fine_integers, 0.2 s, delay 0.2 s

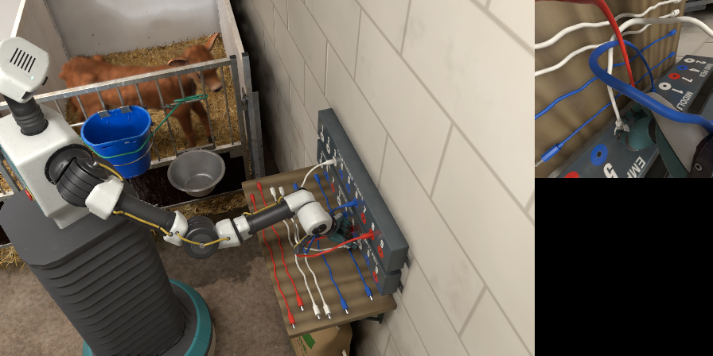R 576 -596 83, 44 -65 -61, 42 76 -50, 1, tips 15 36 124, 16 59 125, 7 45 63, -10 43 55, -22 42 51. Base. Camera -127 -1137 1350, 40 54 -74, 76 -64 -5
57621,-59598,8279,3413,23645,-8647,139,1498,3600,12389,1559,5948,12539,673,4529,6284,-1036,4336,5537,-2208,4198,5053,0,0,0

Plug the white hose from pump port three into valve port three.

57623,-59633,8296,3420,23628,-8666,0,1794,6177,11297,2075,3165,11256,672,4530,6185,-1058,4369,5516,-2167,4195,5053,19,-12,1
